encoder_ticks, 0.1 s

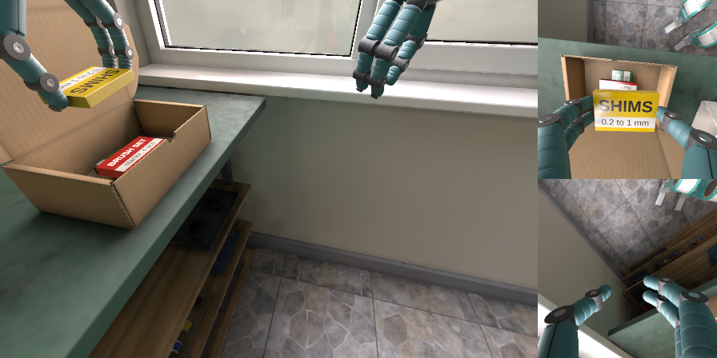R joints 52 86 -37 119 86 -83 -59, 420 -336 942, 15 5 -99, -27 96 1, 43, tips 0 -31 146, 12 30 147, -12 29 147. L joints 107 34 -89 76 99 -76 25, 539 17 956, 8 -3 -100, -79 61 -8, 80, tips 0 47 146, 12 -50 146, -12 -50 147. Torso joints 471. Base. Head -27 38. Camera 185 -39 1034, 70 -36 -62, -45 -89 0
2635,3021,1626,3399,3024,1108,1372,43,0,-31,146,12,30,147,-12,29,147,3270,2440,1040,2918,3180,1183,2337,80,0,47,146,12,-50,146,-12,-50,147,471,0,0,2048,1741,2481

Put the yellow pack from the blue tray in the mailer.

2634,3021,1626,3399,3025,1109,1372,43,0,-31,146,12,30,146,-12,29,147,3233,2324,1020,2725,3172,1165,2224,65,0,40,146,12,-44,147,-12,-45,147,471,0,0,2048,1741,2480
